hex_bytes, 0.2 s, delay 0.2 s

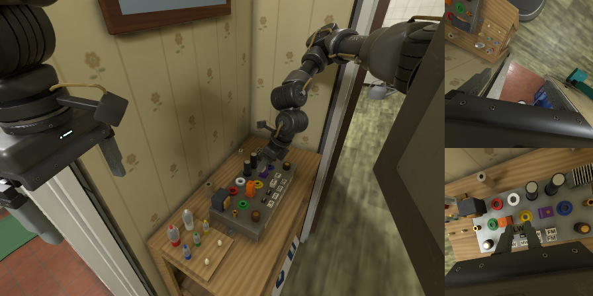R 116 510 597, -36 92 14, 56 8 83, 26. L -201 218 205, 0 100 0, -28 0 -96, 110. Base. Camera 671, -3 58 82, 100 6 0

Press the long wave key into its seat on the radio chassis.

70E78F9328147F07F4FFF800800800800800800000800800800
